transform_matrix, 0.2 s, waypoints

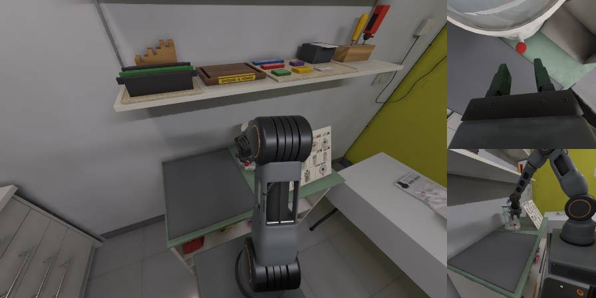R 498 -162 162, 27 -27 -92, -69 -72 1, 44. Base. Camera 18 139 744, 69 -25 -68, -33 -94 0
matrix: 0.668 -0.693 0.272 0.498 -0.636 -0.721 -0.274 -0.162 0.386 0.010 -0.922 0.162; gripper: 0.044
base: 0.000 0.000 0.000

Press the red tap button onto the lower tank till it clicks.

matrix: 0.669 -0.693 0.269 0.493 -0.637 -0.721 -0.273 -0.157 0.383 0.011 -0.924 0.178
